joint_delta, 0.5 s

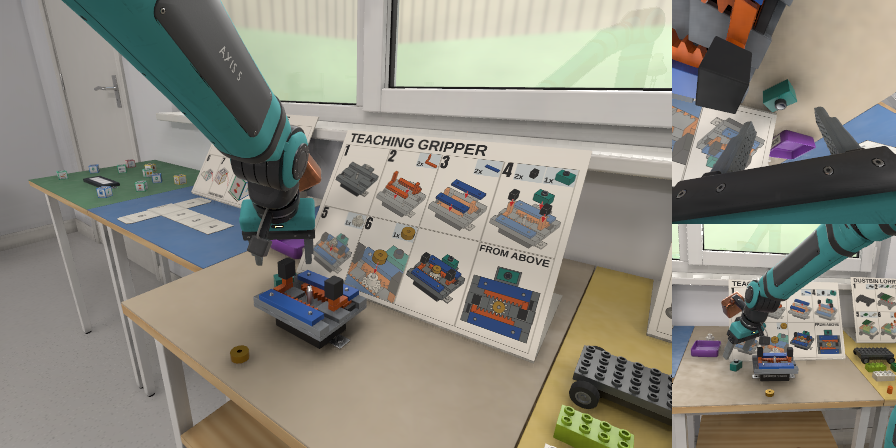R joints -1 -3 127 13 29 -24, 660 37 63, 45 12 -88, -26 97 0, 74. Camera 78 -177 351, 92 19 -35, 20 -98 -1

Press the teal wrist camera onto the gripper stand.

R499523526523452475500
